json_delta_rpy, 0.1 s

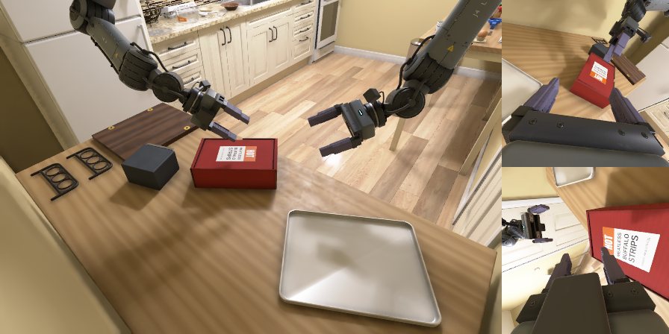R 236 55 1027, -25 77 -59, 25 -54 -81, 58. L 209 270 1031, 40 -84 -37, -83 -51 25, 94. Base. Camera 809 366 1430, -69 -34 -64, -40 92 -6

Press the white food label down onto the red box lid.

{"right": {"position": {"x": 10.2, "y": -18.7, "z": 8.8}, "grip": 0.67}}
